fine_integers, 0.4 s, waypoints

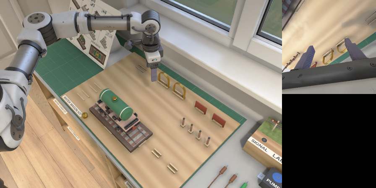R 787 -48 158, -1 0 -100, 64 77 0, 77. Base. Camera 236 -476 817, 49 44 -75, 62 -78 -5
78729,-4817,15836,-10710,-29485,56,7727,0,0,0

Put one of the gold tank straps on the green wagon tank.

86569,-5608,12491,-3681,-31197,-65,7727,-2,3,0
